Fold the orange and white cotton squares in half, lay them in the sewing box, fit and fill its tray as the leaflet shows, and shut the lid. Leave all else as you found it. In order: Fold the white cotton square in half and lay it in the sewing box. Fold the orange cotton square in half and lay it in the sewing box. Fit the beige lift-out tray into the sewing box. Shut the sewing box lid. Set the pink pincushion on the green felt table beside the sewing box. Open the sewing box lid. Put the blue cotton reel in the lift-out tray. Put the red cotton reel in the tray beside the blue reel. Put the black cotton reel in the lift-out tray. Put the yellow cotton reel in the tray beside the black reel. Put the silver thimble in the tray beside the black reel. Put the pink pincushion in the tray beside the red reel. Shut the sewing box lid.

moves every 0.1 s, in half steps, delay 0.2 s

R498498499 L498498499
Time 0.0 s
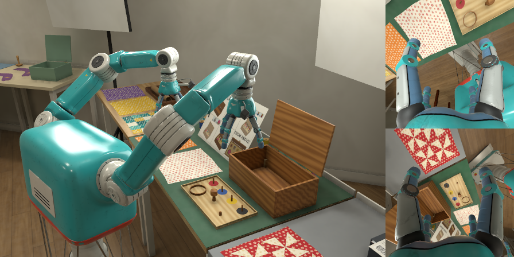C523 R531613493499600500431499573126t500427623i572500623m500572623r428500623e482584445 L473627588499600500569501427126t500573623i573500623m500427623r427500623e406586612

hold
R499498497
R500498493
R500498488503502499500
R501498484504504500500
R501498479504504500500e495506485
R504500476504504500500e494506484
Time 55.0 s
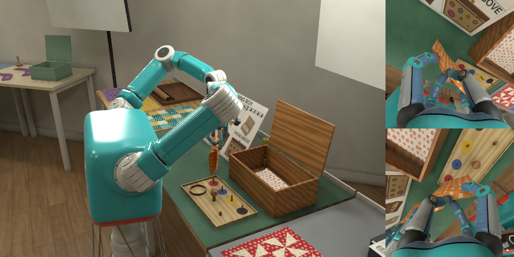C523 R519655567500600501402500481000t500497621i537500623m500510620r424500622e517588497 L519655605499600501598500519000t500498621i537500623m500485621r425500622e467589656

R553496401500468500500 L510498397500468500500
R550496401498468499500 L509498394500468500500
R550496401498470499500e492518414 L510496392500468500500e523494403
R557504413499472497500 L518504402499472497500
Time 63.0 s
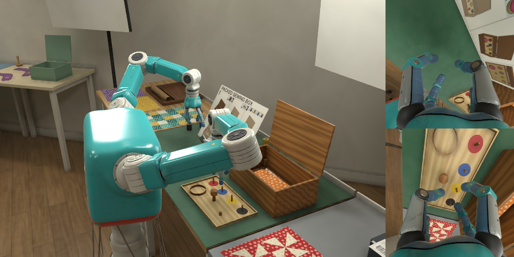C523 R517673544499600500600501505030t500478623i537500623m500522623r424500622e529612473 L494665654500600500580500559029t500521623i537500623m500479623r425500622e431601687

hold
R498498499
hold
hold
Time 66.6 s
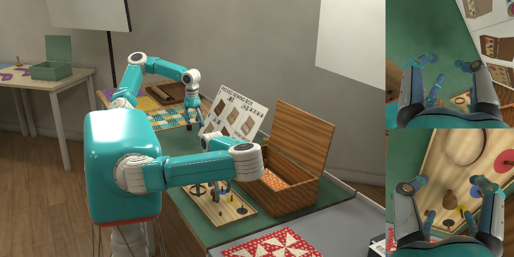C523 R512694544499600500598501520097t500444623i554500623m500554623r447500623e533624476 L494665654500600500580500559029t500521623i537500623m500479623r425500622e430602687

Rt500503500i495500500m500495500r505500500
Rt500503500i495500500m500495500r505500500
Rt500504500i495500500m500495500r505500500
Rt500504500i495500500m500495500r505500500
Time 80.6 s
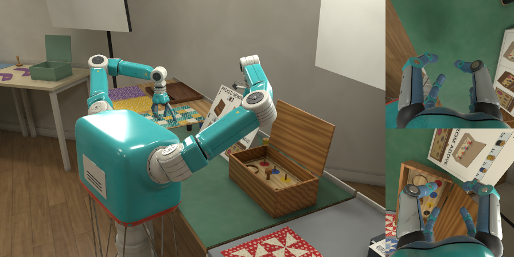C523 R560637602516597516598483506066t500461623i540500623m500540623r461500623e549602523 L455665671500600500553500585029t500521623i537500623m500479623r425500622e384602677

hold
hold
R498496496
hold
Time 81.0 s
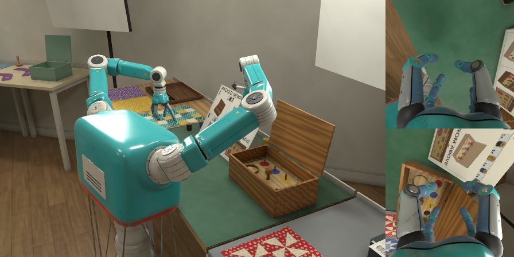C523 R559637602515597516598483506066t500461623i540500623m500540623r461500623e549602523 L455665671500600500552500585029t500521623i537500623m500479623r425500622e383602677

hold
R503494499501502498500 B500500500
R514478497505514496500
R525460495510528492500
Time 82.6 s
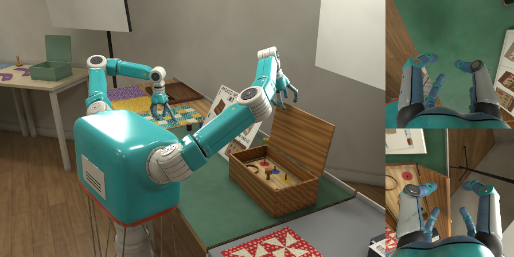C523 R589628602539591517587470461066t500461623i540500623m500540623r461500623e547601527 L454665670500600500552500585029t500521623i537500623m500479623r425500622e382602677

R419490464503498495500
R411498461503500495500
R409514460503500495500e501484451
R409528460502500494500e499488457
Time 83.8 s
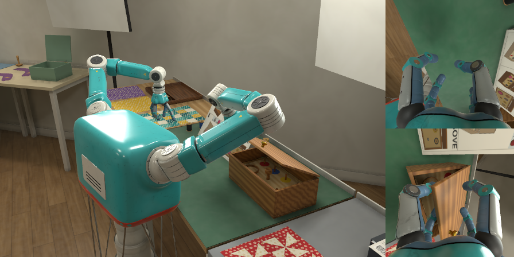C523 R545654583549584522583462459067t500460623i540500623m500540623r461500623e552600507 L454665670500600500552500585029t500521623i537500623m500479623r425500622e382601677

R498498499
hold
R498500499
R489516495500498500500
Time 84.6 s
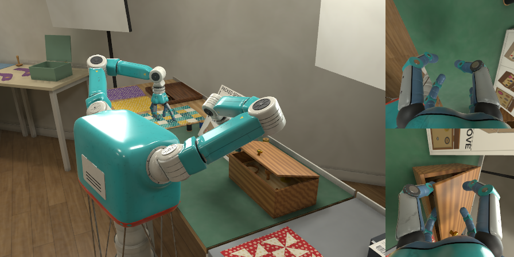C523 R542660581550584523583461460067t500460623i540500623m500540623r461500623e553603509 L454665670500600500552500585029t500521623i537500623m500479623r425500622e382601677

R487518494501500498500e499502509
R492516497t500500501
R494514498
R497512498
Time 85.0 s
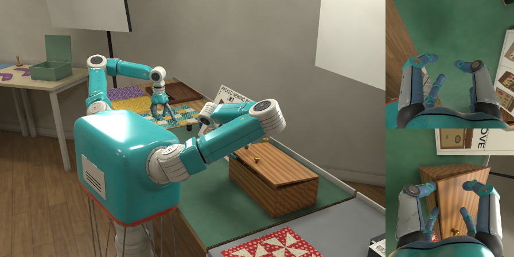C523 R538668579551583523583460460067t500460623i540500623m500540623r460500623e553605511 L454665670500600500552500585029t500521623i537500623m500479623r425500622e382602677

R499510497501500498500t500501500
R498508499
R500508500
R500508500t500501499
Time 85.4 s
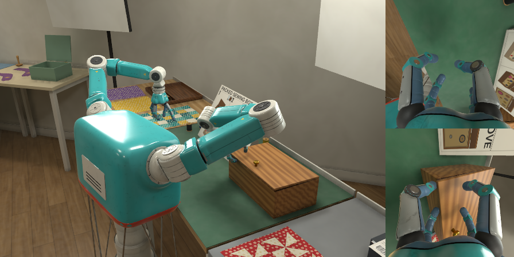C523 R537671579551582523582460460067t500460624i540500623m500540623r460500623e554607512 L454665670500600500552500585029t500521623i537500623m500479623r425500622e382602677

R498506499r501500500
R497508498
R493510496
R480506490t500499500
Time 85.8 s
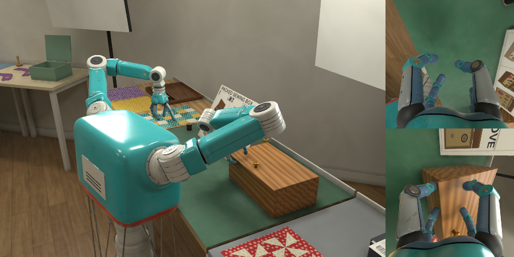C523 R537674579552582524582460460066t500461623i540500623m500540623r460500623e554608513 L454665670500600500552500585029t500521623i537500623m500479623r425500622e382602677

R468502484
R474498488
R489498495
hold
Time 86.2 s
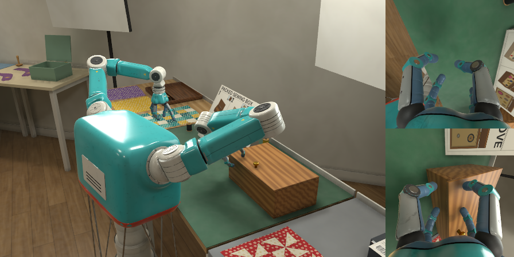C523 R534675577552582524582460460066t500460623i540500623m500540623r460500623e554609515 L454665670500600500552500585029t500521623i537500623m500479623r425500622e382602677

hold
hold
hold
R507480497500510504500t500497500i503500500m500503500r497500500
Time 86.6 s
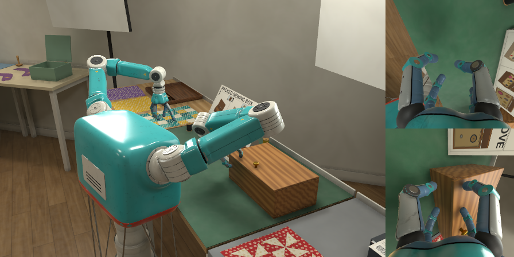C523 R532676577552582524582459460067t500460623i540500623m500540623r460500623e554609516 L454665670500600500552500585029t500521623i537500623m500479623r425500622e382602677

R519462493499522509500
R535448490500536514500
R554438487500546519500m500501500
R570436488503554521500
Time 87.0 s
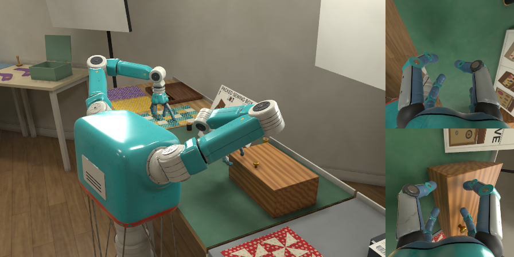C523 R534672576551584519580462454070t500458623i541500623m500542623r459500623e553607514 L454665670500600500552500585029t500521623i537500623m500479623r425500622e382602677

R581442488505556522500e498486463
R589458491506556523500
R597474494510558521500
R600492496511558519500
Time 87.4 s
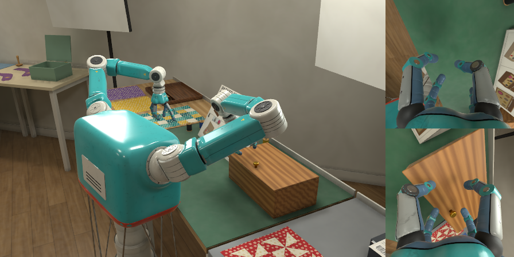C523 R549660573541591503561474425072t500457623i543500623m500543623r458500623e553603505 L454665671500600500552500585029t500521623i537500623m500479623r425500622e382601677

R601504499512558518500
R601514499515556517500
R598518499517556514500
R598518499520558510500
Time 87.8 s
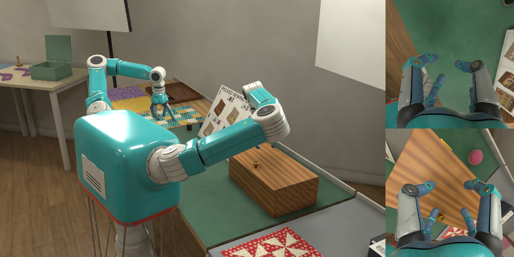C523 R570657573526597495526489404072t500457623i543500623m500543623r458500623e555607503 L454665670500600500552500585029t500521623i537500623m500479623r425500622e382601677

R597520498521556509500
R595532497519550508500
R585544498516540505500
R572556499509524501500
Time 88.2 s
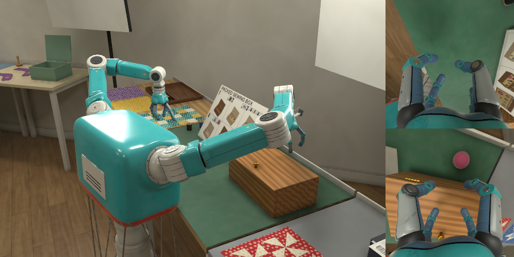C523 R592662573514599501483503401072t500457623i543500623m500543623r458500623e557614505 L454665671500600500552500585029t500521623i537500623m500479623r425500622e382601677

R558564502504508498500
R537560502
R519548500
R507526500
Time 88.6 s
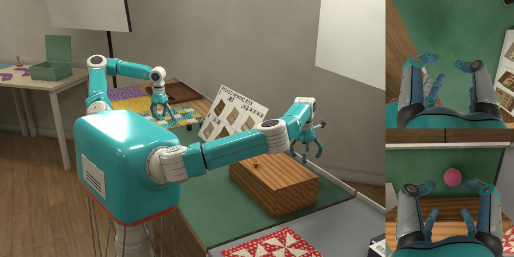C523 R608675573512599505464509407072t500457623i543500623m500543623r458500623e559623512 L454665670500600500552500585029t500521623i537500623m500479623r425500622e382601677

hold
hold
hold
hold
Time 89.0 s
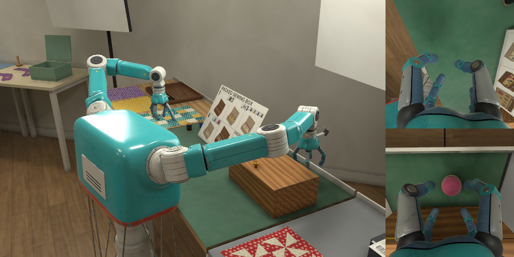C523 R611682574513599505465510407072t500457623i543500623m500543623r458500623e559626514 L454665670500600500552500585029t500521623i537500623m500479623r425500622e382601677

hold
hold
hold
R498496499
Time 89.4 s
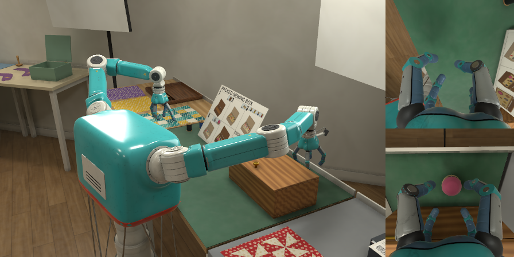C523 R611682573513599505465510407072t500457623i543500623m500543623r458500623e559626513 L454665671500600500552500585029t500521623i537500623m500479623r425500622e382601677

hold
hold
R500520496
R504546493
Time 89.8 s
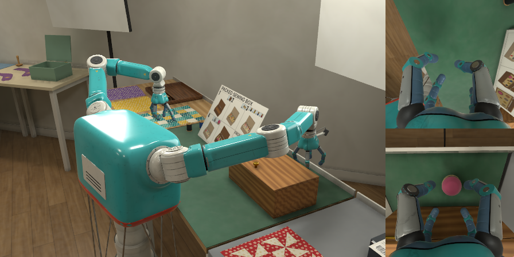C523 R611682573513599505465510407072t500457623i543500623m500543623r458500623e559626513 L454665670500600500552500585029t500521623i537500623m500479623r425500622e382601677

R506558494
R506556499
R504552500
R504548500
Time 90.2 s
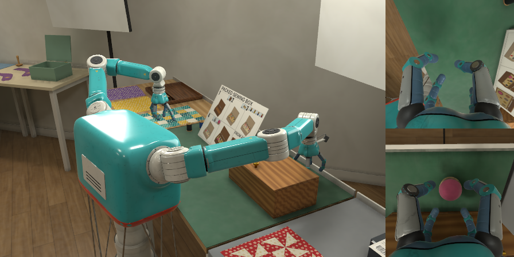C523 R612690573513599505464510407072t500457623i543500623m500543623r458500623e560631513 L454665670500600500552500585029t500521623i537500623m500479623r425500622e382601677

R502526501
R500506500
hold
hold
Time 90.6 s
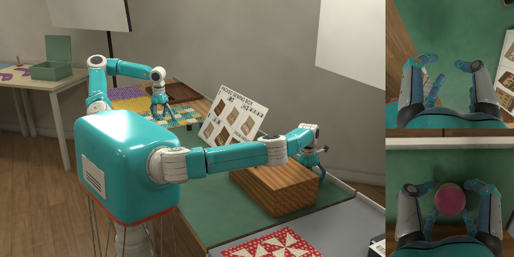C523 R613700573513599505464510407072t500457623i543500623m500543623r458500623e560636515 L454665671500600500552500585029t500521623i537500623m500479623r425500622e382601677

Rt500504500i496500500m500496500r504500500
Rt500505500i495500501m500495500r505500500
Rt500505500m500495500r505500500
Rt500505500i495500500m500495500r505500500
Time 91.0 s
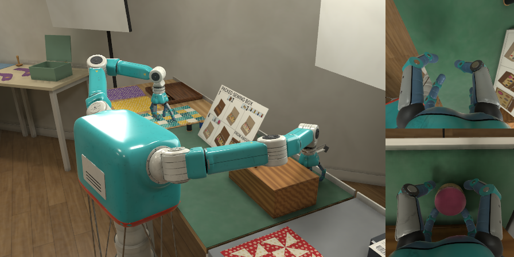C523 R613700573513599505464510407071t500458623i542500623m500542623r458500623e560636515 L454665671500600500552500585029t500521623i537500623m500479623r425500622e382601677

Rt500505500i495500500m500495500r505500500
Rt500505500i495500500m500495500r505500500
Rt500505500i495500500m500495500r505500500
Rt500505500i495500500m500494500r506500500
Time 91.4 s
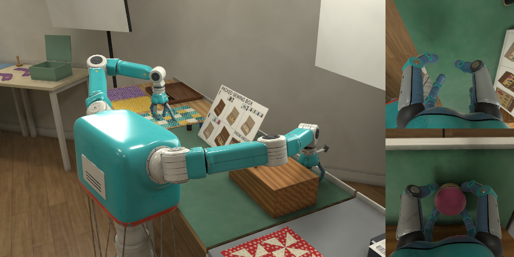C523 R613700573513599505464510407060t500463623i537500623m500537623r463500623e560636515 L454665670500600500552500585029t500521623i537500623m500479623r425500622e382601677

Rt500501499i498500499m500498499r502500499
Rt500507498i489500497m500489497r511500497
Rt500513495i480500493m500480493r519500493
Rt500517494i475500491m500475491r524500491
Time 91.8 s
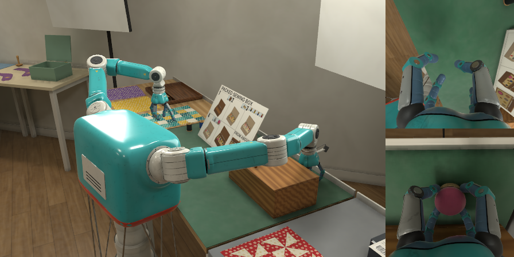C523 R613700573513599505464510407054t500467623i534500623m500534624r467500624e560636515 L454665670500600500552500585029t500521623i537500623m500479623r425500622e382601677

hold
hold
R494474501500496500500i477500492
R489450502500490500500m500476491
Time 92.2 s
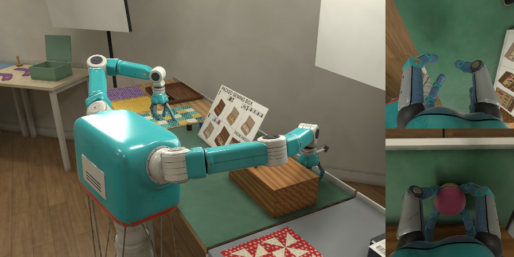C523 R613700573513599506464510407051t500469622i532500623m500533623r468500623e560636515 L454665670500600500552500585029t500521623i537500623m500479623r425500622e382601677

R482422505500482500500
R474408507500474500500e494448487
R465400510500468500500
R459400509500468500500
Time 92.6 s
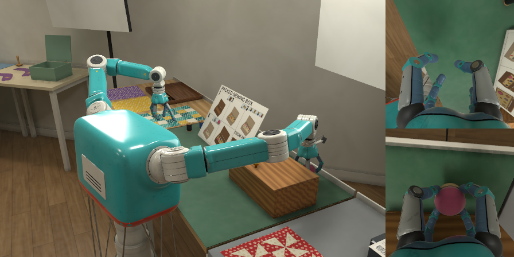C523 R610688574512599507474510404051t500469622i532500623m500533623r468500623e560631513 L454665670500600500552500585029t500521623i537500623m500479623r425500622e382601677

R451406506500468500500
R441410507499468502500
R427424503499468502500
R416440501500468500500
